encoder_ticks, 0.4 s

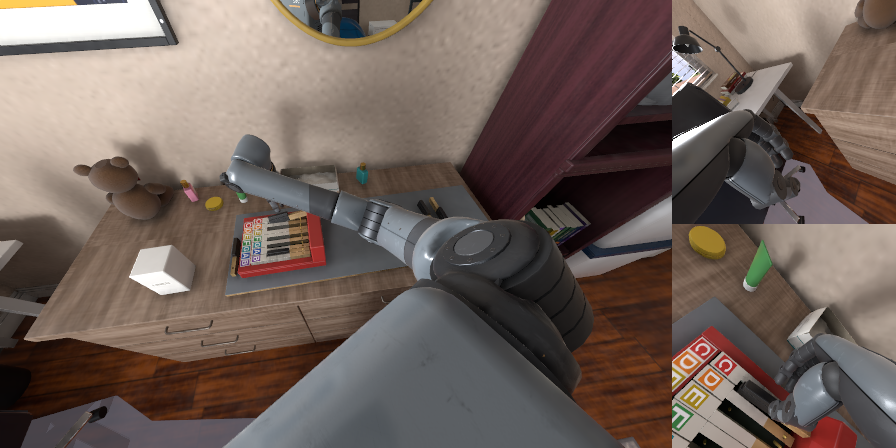R joints 41 27 -34 82 26 -101 58, 622 -220 108, -38 4 -92, 82 -44 -36, 21, tips 16 28 124, 25 65 125, 6 65 125, -13 40 67. L joints -36 72 17 127 40 -58 56, 438 454 176, 2 -1 -100, -90 -43 -1, 23, tips 17 -27 124, 25 -67 125, 6 -67 125, -14 -68 121. Torso joints 699. Base. Head -38 52. Camera 110 -81 649, 49 -36 -79, -61 -79 -2
2514,2357,1662,2980,2346,899,2712,21,16,28,124,25,65,125,6,65,125,-13,40,67,1636,2862,2239,3498,2505,1393,2690,23,17,-27,124,25,-67,125,6,-67,125,-14,-68,121,699,0,0,2048,1621,2636

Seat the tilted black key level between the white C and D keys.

2484,2362,1632,2998,2321,921,2734,14,17,34,122,25,62,124,6,63,124,-13,40,67,1636,2862,2237,3497,2504,1394,2691,23,17,-27,124,25,-66,125,6,-67,125,-15,-68,121,700,0,0,2048,1621,2636
